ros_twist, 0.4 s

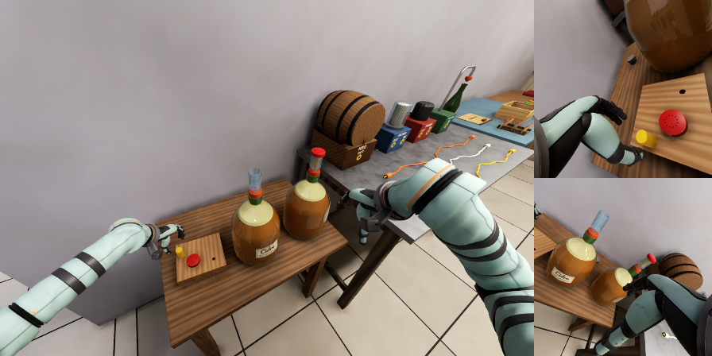R 385 -255 1041, 0 0 -100, 100 0 0, 81, tips 13 -10 103, 18 89 104, 3 90 105. L 572 230 774, 0 0 -100, -88 47 0, 51, tips 13 -7 104, 18 -71 105, 4 -71 105. Base. Camera 145 -15 1387, 77 -14 -63, -17 -99 2

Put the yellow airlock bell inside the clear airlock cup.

right_twist: {linear: {x: 0.000, y: 0.000, z: 0.000}, angular: {x: 0.00, y: 0.00, z: 0.00}}
right_gripper: {position: 0.081}
right_thumb: {thumb_x: 0.000, thumb_y: 0.000, thumb_z: 0.000}
right_index: {index_x: 0.000, index_y: 0.000, index_z: 0.000}
right_middle: {middle_x: 0.000, middle_y: 0.000, middle_z: 0.000}
left_twist: {linear: {x: 0.002, y: -0.004, z: -0.049}, angular: {x: 0.00, y: 0.00, z: 0.00}}
left_gripper: {position: 0.040}
left_thumb: {thumb_x: 0.000, thumb_y: -0.016, thumb_z: -0.001}
left_index: {index_x: -0.001, index_y: 0.013, index_z: 0.000}
left_middle: {middle_x: 0.000, middle_y: 0.013, middle_z: 0.000}
cmd_vel: {linear: {x: 0.000, y: 0.000}, angular: {z: 0.000}}
